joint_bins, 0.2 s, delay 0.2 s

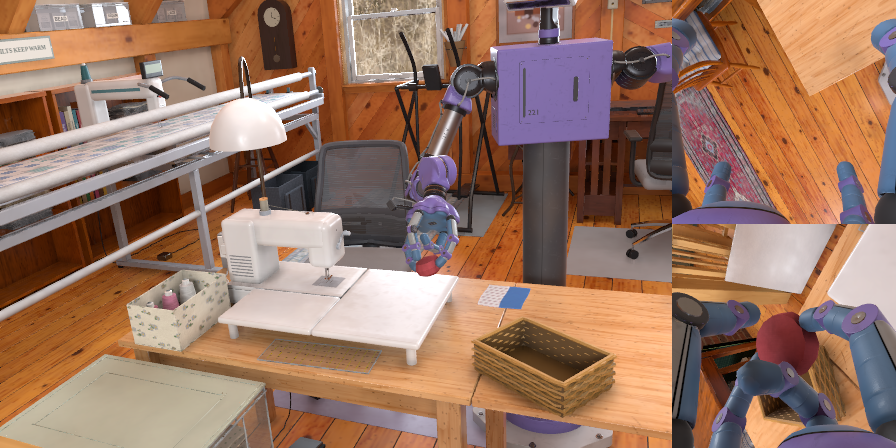R joints 9 26 109 37 -83 -111, 688 -415 259, 73 -14 -67, -50 54 -67, 0, tips 0 -45 179, 34 0 181, 0 -26 114, -34 0 181. L joints 28 96 128 -115 107 -92, 466 404 557, 40 -3 -91, -10 -100 -1, 195, tips 0 110 179, 110 0 179, 0 -110 179, -110 0 179. Camera 2128 -416 856, -94 -14 -32, -12 99 -9

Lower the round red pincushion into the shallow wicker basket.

139 105 110 117 135 102 0 128 128 128 128 128 128 128 128 128 128 128 128 128 127 128 127 129 128 255 128 128 128 128 128 128 128 128 128 128 128 128
